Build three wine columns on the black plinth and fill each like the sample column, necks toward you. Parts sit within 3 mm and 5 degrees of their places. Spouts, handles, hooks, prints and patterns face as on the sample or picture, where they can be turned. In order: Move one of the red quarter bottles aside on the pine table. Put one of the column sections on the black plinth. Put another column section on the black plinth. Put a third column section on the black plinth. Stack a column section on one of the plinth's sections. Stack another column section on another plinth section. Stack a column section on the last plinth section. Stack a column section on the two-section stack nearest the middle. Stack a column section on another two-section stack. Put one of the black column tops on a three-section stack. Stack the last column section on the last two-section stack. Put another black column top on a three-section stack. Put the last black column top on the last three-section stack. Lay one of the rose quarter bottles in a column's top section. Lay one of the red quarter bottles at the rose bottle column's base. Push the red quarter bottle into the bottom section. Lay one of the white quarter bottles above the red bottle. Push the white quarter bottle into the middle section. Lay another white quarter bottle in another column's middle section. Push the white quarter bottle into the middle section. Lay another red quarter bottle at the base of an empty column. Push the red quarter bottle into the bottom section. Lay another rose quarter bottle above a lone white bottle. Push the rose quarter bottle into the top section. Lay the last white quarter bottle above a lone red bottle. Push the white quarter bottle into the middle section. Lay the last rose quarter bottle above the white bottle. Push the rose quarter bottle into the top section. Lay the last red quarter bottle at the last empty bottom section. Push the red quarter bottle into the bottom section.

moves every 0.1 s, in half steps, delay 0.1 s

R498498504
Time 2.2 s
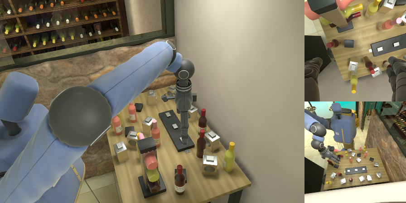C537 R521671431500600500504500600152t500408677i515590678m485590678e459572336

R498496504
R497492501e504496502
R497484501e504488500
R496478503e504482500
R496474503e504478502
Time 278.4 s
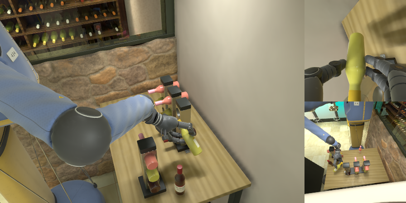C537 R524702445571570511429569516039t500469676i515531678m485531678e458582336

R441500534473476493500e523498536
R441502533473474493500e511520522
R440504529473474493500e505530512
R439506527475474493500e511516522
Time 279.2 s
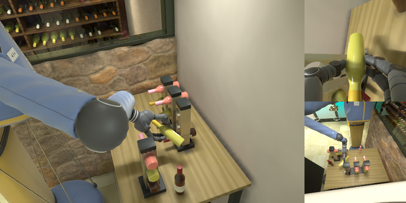C537 R500706457574566512442572461039t500469676i515531678m485531678e465589348

R463504513473476493500
R469502514473476493500
R473500513471476492500
R478500511471476492500
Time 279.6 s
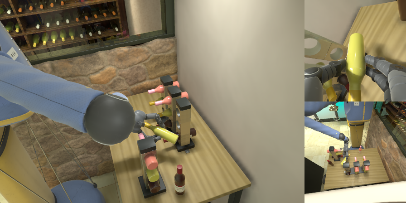C537 R493708460576564512455564438039t500469676i515531678m485531678e470587356

R481500507473476493500
R485498508473476493500
R485498508471478494500
R488498505471478494500
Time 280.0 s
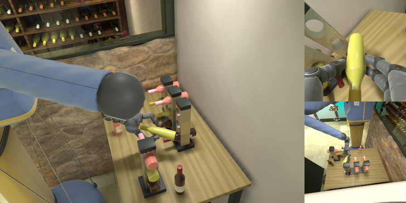C537 R489709461577563513472551419039t500469676i515531678m485531678e475582367

R491498502471478494500
R495494509471478492500
R492498506471478494500
R496496507471478494500
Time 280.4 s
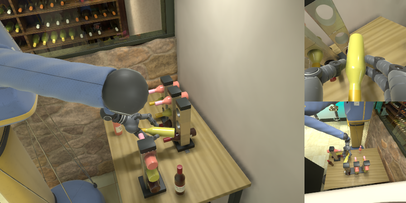C537 R488710462577562513490532406039t500469676i515531678m485531678e477581374

R496496505471478494500
R496496505471478492500
R498494508471478492500
R500494506471478494500
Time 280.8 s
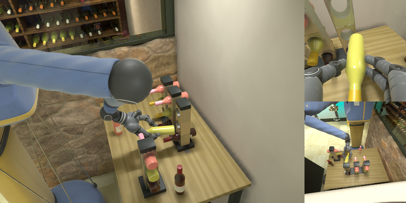C537 R488710463578562513508511401039t500469676i515531678m485531678e480579382

R501494504471478494500e510470546
R501494504472480494500e504482522
R499496502476484496500e501488511
R505494505483488495500e503478519
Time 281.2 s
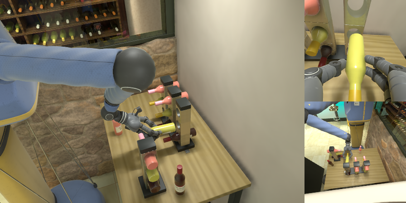C537 R490710463578561513524489404039t500469676i515531678m485530678e481576387

R508494508488492497500e506470531
R504494507e505472528
Re503480519
R495492505e502484515
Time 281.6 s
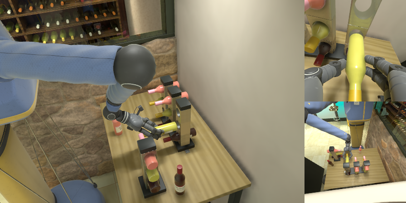C537 R492710464578561512529482406039t500469676i515530678m485530678e481574389

Re502486515
Re502486515
hold
hold
R498496506501498498500e506466531
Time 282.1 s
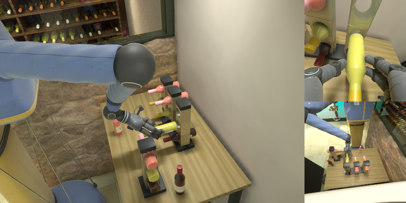C537 R492710464578561512529482406039t500469676i515530678m485530678e482574389

R502496507e507464529
R504494507501500498500e504476516
R503494505e501482511
R503496505e504484509
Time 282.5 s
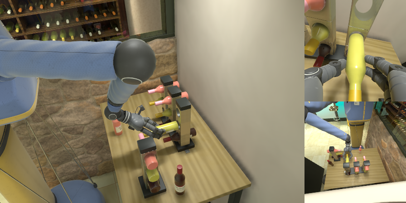C537 R494710464578561513529483406039t500469676i515530678m485530678e482571390

R504496507e502486507
R506494508t500519494i500483494m500484495e500484506
R504494507e501486504
R502494507e500490500
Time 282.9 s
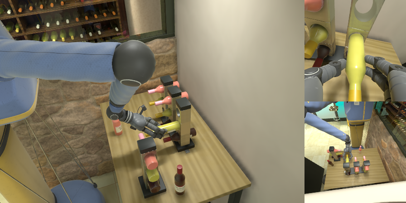C537 R496711465578561513529483406039t500469676i515530678m485530678e481572387

Re500492500
R496492505
hold
hold
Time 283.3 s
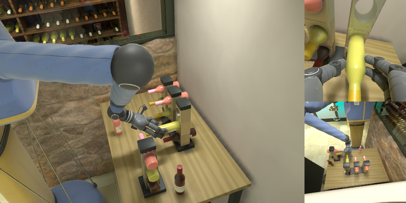C537 R497710465578561513529483406039t500469676i515530678m485530678e481572385

hold
hold
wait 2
R495494505
hold
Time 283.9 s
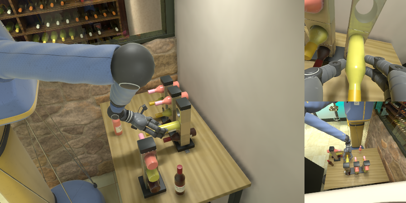C537 R497710466578561513529483406039t500469676i515530678m485530678e481573385

hold
hold
R505494505e503484511
R516494509e502482509
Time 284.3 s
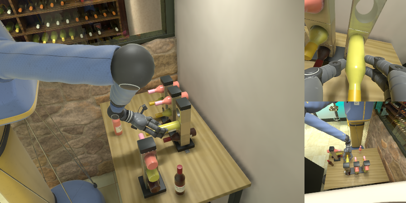C537 R497711466578561513529483406039t500469676i515530678m485530678e481573385

R527494514e499484504
R533494515500498500500e498486491
R537494516e496492484
R535494516e497500482
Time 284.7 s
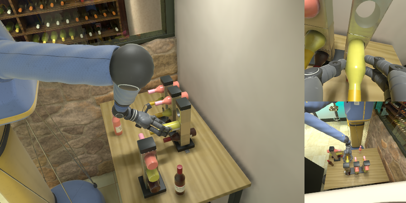C537 R504711468578561513530482406039t500469676i515530678m485530678e480573382

R527492514
R516496509501498498500e498498491
R506494508e496500491
Re501496498
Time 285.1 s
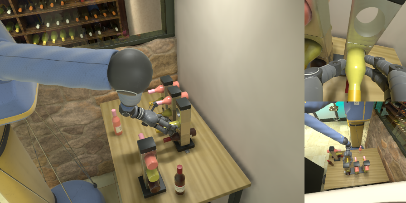C537 R510711470578561513530482406039t500469676i515530678m485530678e479574378

hold
hold
R497498503500500500500t500515495i500488496m500488497
Rt500505499i500496499m500496499e498506491
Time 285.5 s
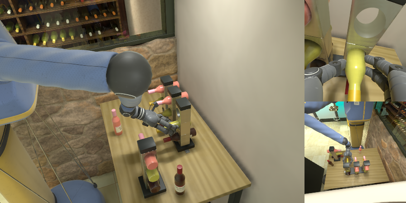C537 R510710470578561514530482406039t500469676i515530678m485530678e479574378

R498498501t500499500i500501500m500501500
Rt500498500i500502500m500502500
Rt500497500i500503500m500503500
Rt500496500i500504500m500504500
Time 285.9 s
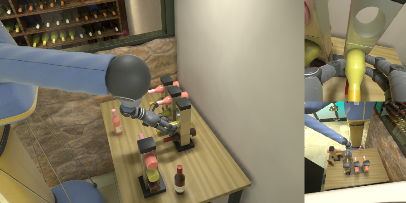C537 R511711470578561514530483406044t500466677i515533678m485532678e478575377

Rt500492500i500508500m500508500
R480496497e492510483
R457496490e489518474
R433498481
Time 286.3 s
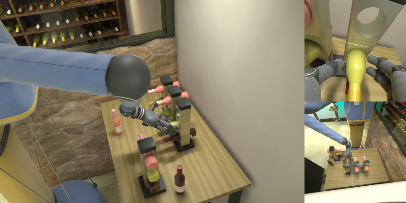C537 R508711470578561513530482406058t500459677i515540678m485540678e477578373

R415498479
R416498481
R426500484
R436500491
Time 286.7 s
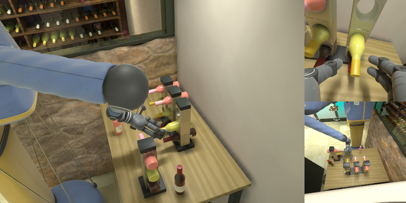C537 R491711464578561514530483406060t500458676i515541678m485541678e477580373

R443502495
R453510506
R459516520
R469518529
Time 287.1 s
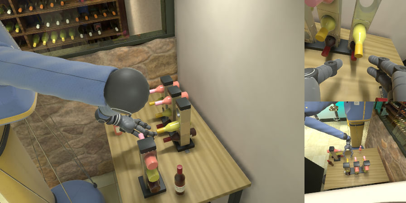C537 R480713464578561514530482406060t500458676i515541678m485541678e476589372

R480518534
R490512528
hold
R498496508
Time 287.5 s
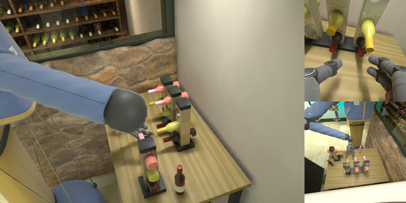C537 R477717469578561513530482406060t500458676i515541678m485541678e474598372

hold
hold
R503498503
R513498506
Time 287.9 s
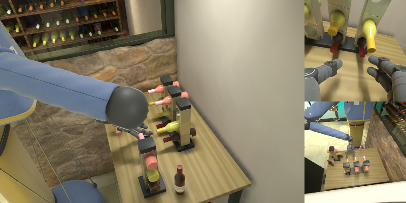C537 R477717470578561514530483406060t500458676i515541678m485541678e475597373

R516496509
R516496509
R517494507
R519490507
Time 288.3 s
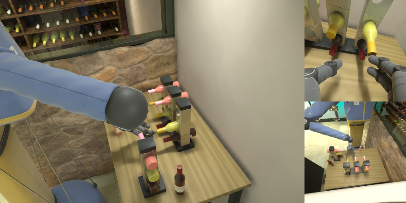C537 R481717471578561513530482406060t500458676i515541678m485541678e475597372

R518490509
R516494509
R514496508e502486499
R512496508e504486501
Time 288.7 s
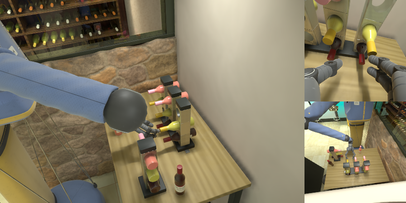C537 R486716472578561513530482406060t500458676i515541678m485541678e474597369

R507496504e506484508
R504494507
R503496505
R501498502
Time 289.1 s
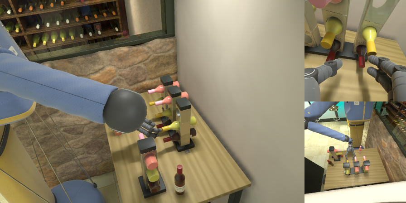C537 R488716473578561514530483406060t500458676i515541678m485541678e474597369

hold
hold
R497496503
hold
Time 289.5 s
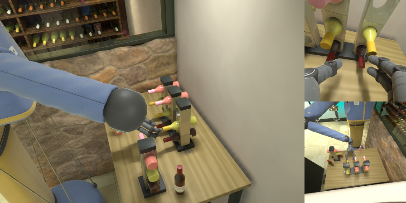C537 R489716473578561514530483406060t500458676i515541678m485541678e474596370

R490496499
R469496493
R452490493501498502500
R452480501505496504500
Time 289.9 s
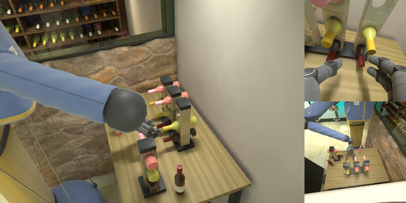C537 R484716471578561514530483406060t500458676i515541678m485541678e474595370

R465468513509496505500
R487458532509496507500
R497458541507496506500
R497474532
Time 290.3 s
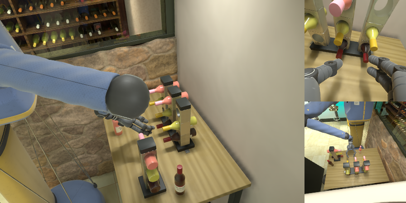C537 R479709476575563520534490406060t500458676i515541678m485541678e473594366

R496484530500498500500
R501488519497500497500
R503486518497502495500
R500484523497502495500
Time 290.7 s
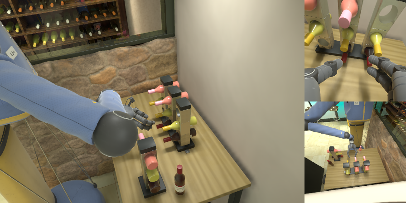C537 R480706479575563520534489407060t500458676i515541678m485541678e464613357

R497484524497502497500
R498486516497502497500e465570490
R498482514497502495500e473558501
R496478522497502495500e472556505
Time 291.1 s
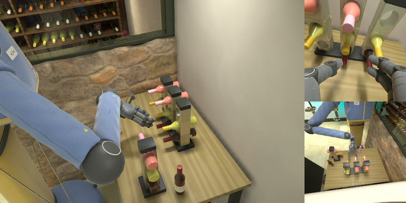C537 R481705482576563516532486406060t500458676i515541678m485541678e453634352

R492480523497502495500e467558506
R488480522497502495500e476546510
R491482516e489524509
R495490509499500498500e503498505
